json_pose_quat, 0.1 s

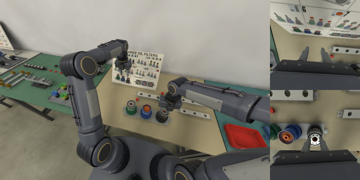R 345 -94 111, 0 0 -100, 10 -100 0, 30. L 561 241 151, 0 0 -100, 0 -100 0, 42. Base. Camera 46 20 621, 62 16 -77, 25 -97 0
{"right": {"position": [0.345, -0.094, 0.111], "rotation": [0.000, -0.999, -0.049, 0.001], "gripper": 0.030}, "left": {"position": [0.561, 0.241, 0.151], "rotation": [0.001, 1.000, 0.000, 0.000], "gripper": 0.042}, "base": [0.000, 0.000, 0.000]}

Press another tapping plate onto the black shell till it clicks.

{"right": {"position": [0.356, -0.097, 0.123], "rotation": [0.001, -0.999, -0.049, 0.000]}, "left": {"position": [0.561, 0.241, 0.152]}}
